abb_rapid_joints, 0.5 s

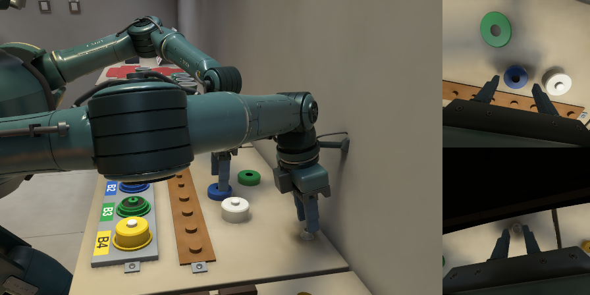R joints 105 30 -111 77 -84 71 -135, 599 -180 39, 23 0 -97, 0 -100 0, 28. L joints 110 10 -111 83 -66 76 -114, 474 1 44, -1 0 -100, 0 -100 0, 69. Torso joints 264. Base. Camera 323 -681 391, 21 91 -37, 98 -21 2
T_ROB_R: MoveAbsJ [105.2,30.0,-110.9,76.8,-83.9,70.9,-134.7], vmax, fine, tool0;
T_ROB_R: g_MoveTo 28.3;
T_ROB_L: MoveAbsJ [110.1,9.6,-111.5,82.6,-66.5,76.1,-114.1], vmax, fine, tool0;
T_ROB_L: g_MoveTo 69.0;
Set_torso [263.7];
Set_base [0.0,0.0,0.0];

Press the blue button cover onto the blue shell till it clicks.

T_ROB_R: MoveAbsJ [105.2,30.0,-110.9,76.7,-83.9,70.9,-134.7], vmax, fine, tool0;
T_ROB_L: MoveAbsJ [108.7,9.6,-112.3,82.4,-67.7,74.8,-114.1], vmax, fine, tool0;
